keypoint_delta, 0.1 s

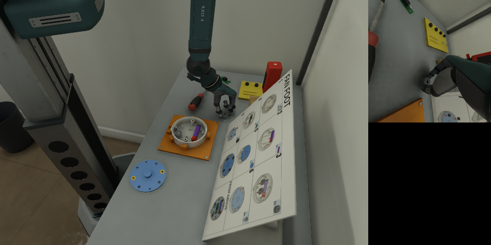R 122 612 638, 1 95 -31, 91 12 39, 8, tips 15 31 124, 15 65 125, 7 43 67. Base. Camera 632, -4 71 70, 100 5 0

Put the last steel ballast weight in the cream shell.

R500483500508501503492499497t501510497i501490497m500500497 B500500500
